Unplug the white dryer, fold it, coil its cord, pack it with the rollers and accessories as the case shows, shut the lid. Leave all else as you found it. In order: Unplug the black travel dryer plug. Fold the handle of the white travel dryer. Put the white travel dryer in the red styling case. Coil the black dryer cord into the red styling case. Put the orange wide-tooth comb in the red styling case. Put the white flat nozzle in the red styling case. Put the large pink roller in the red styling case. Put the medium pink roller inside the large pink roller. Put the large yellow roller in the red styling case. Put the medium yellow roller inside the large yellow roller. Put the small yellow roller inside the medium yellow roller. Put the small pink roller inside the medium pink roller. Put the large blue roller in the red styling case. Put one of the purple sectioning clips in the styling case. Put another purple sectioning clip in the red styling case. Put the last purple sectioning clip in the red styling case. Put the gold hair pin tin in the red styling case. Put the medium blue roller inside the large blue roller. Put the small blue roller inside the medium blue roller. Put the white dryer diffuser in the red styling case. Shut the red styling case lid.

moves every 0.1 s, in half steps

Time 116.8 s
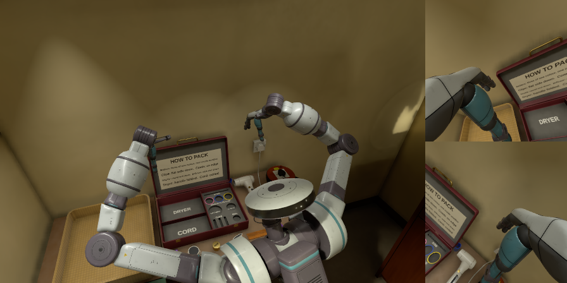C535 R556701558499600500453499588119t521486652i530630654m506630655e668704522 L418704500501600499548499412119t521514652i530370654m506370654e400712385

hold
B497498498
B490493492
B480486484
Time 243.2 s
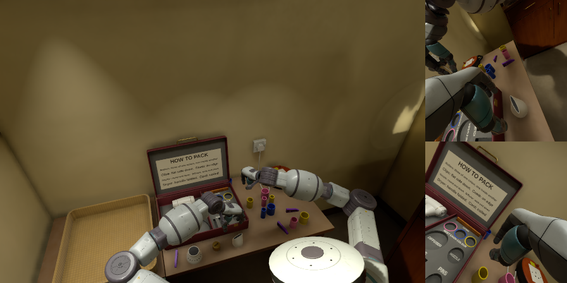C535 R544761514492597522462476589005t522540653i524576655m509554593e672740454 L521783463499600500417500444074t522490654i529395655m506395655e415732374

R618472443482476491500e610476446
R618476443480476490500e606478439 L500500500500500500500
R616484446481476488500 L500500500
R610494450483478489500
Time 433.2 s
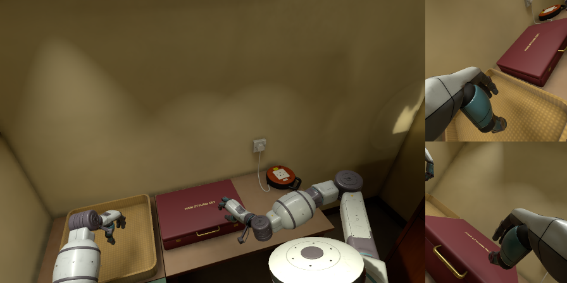C535 R511761465463577552455436563030t522533653i529583654m505583654e650715460 L383758435500600499483499401066t522485654i530399655m505399654e400732304

hold
hold
hold
hold
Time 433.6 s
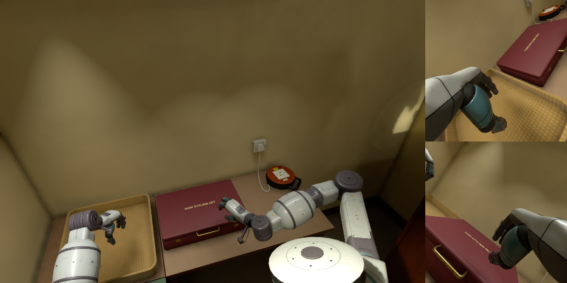C535 R511761465463577552455436563030t522533653i529583654m505583654e650715460 L383758435500600499483499401066t522485654i530399655m505399654e400732304

done
